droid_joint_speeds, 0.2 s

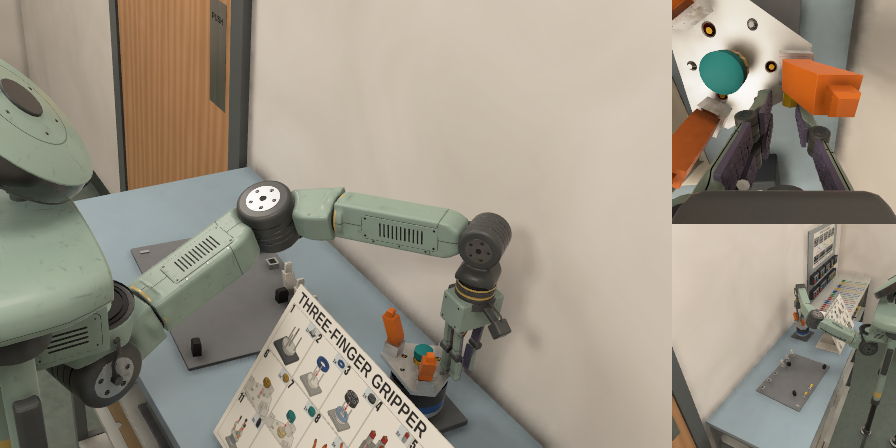R joints -17 112 88 73 70 97 36, 777 -220 133, 1 0 -100, 100 -7 1, 23. Torso joints 615. Base. Camera -15 -936 1014, 49 70 -52, 84 -53 9

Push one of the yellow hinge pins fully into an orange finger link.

[-0.09, 0.01, -0.03, 0.08, -0.01, 0.00, 0.00, 0.83, 0.000, 0.000, 0.000, 0.00]
